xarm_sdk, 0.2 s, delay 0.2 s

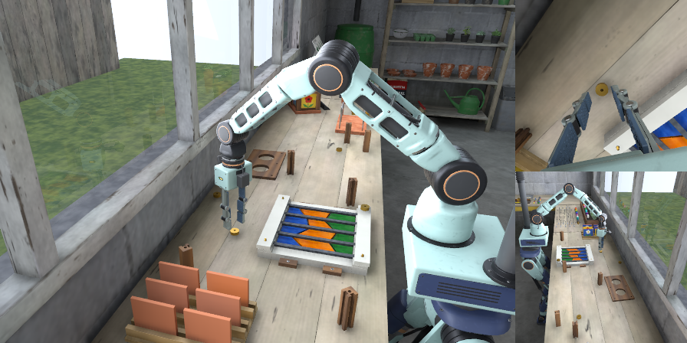R 576 -82 56, 0 1 -100, -50 -87 -1, 42. Base. Camera 246 888 708, 23 -87 -43, -96 -26 1
arm.set_servo_cartesian([576.4, -81.6, 56.2, -179.6, 0.2, -29.9])
arm.set_gripper_position(260)
base.move(0.0, 0.0, 0.0)

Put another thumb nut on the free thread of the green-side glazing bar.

arm.set_servo_cartesian([576.5, -82.4, 50.2, -179.6, 0.1, -30.1])
base.move(0.0, 0.1, 0.0)
